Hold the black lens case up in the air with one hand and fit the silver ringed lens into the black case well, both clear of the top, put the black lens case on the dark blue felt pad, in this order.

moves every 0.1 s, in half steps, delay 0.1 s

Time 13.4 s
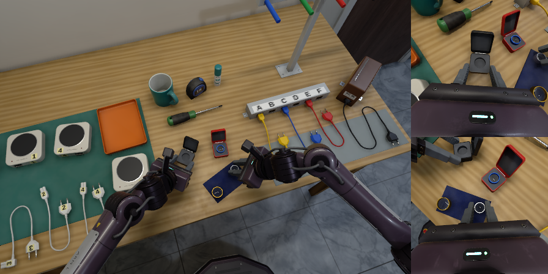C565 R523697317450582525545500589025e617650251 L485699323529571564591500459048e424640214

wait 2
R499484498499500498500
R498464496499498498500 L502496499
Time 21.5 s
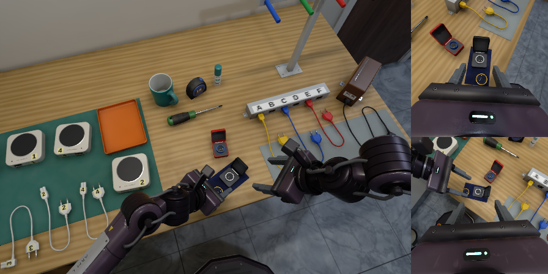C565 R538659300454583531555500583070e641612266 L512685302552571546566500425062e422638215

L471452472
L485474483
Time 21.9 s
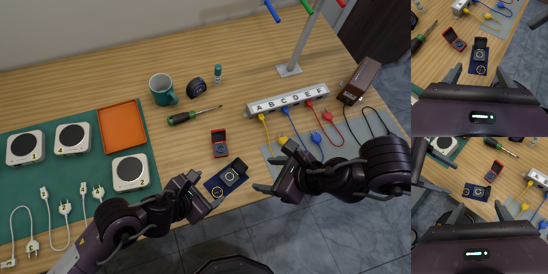C565 R538659300454583531555500583070e641612266 L505674296552572546566500425080e415630211

hold
hold
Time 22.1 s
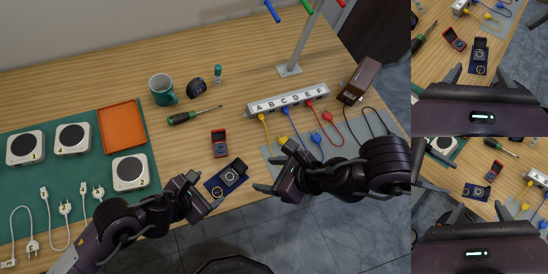C565 R538659300454583531555500583070e641612266 L505674296553572546566499425080e415630211

hold
hold
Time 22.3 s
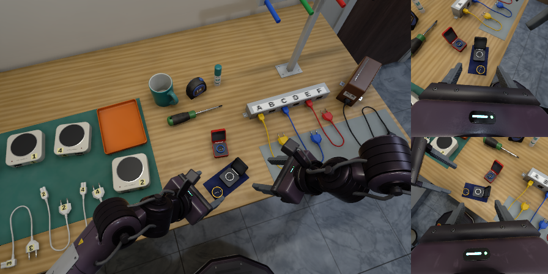C565 R538659300454583531555500583070e641612266 L505674296553572546566499425080e415630211

hold
hold
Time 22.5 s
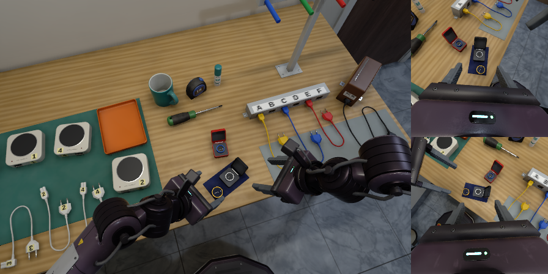C565 R538659300454583531555500583070e641612266 L505674296553572546566499425080e415630211

hold
hold
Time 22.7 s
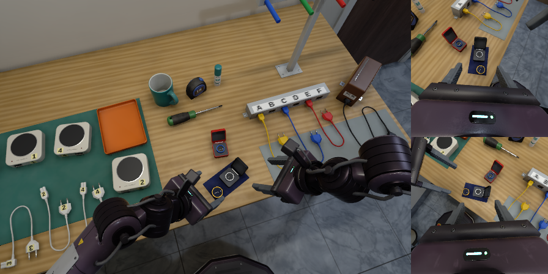C565 R538659300454583531555500583070e641612266 L505674296553572546566499425080e415630211

hold
hold
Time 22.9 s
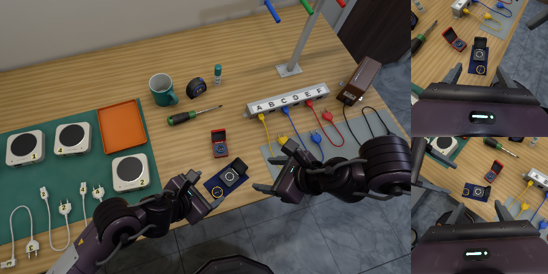C565 R538659300454583531555500583070e641612266 L505674296553572546566499425080e415630211

done
